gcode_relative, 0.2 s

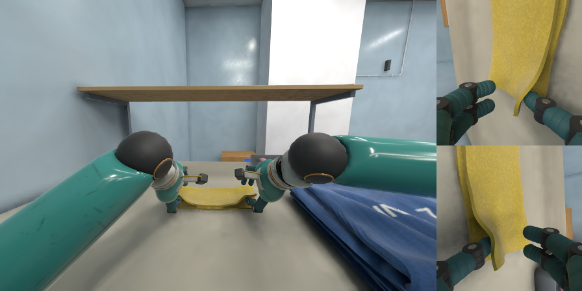R 572 -135 48, 79 15 -59, 61 -9 79, 30, tips 0 -24 145, 12 23 146, -12 23 147. L 591 61 47, 79 -5 -61, -60 10 -79, 31, tips 0 25 145, 12 -23 146, -12 -23 146. Base. Head -6 9. Camera 194 -9 235, 98 -10 -15, -10 -99 0

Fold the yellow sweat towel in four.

T1 G91 G1 X-11.3 Y2.0 Z2.2
T2 G91 G1 X-11.4 Y1.0 Z1.7 A0.0 B0.0 C0.0 S30.2
